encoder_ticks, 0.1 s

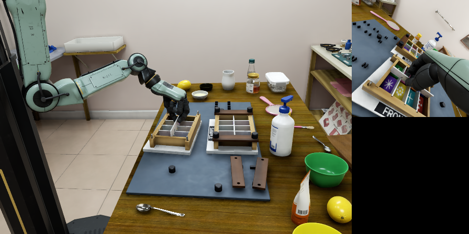R joints -21 -14 115 -29 -72 45, 476 61 84, 6 -4 -100, 92 -38 7, 0, tips 19 47 148, 30 65 149, 9 65 150, -13 52 67. Torso joints 714. Base. Camera 306 -961 577, 14 89 -43, 98 -19 -7
1811,1890,3361,1720,1227,2557,0,19,47,148,30,65,149,9,65,150,-13,52,67,714,0,0,2048

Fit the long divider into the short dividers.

1812,1889,3353,1719,1235,2560,0,21,59,144,29,59,147,7,60,147,-13,51,67,714,0,0,2048
